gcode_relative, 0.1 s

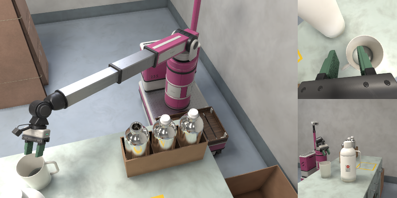R 691 -961 1040, 66 -33 -67, -50 -87 -6, 42. Camera 1358 -646 1997, -65 18 -74, 26 97 0

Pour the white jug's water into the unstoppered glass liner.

G91 G1 X-8.0 Y-20.7 Z-13.7 A-0.3 B0.1 C-1.0 S41.6
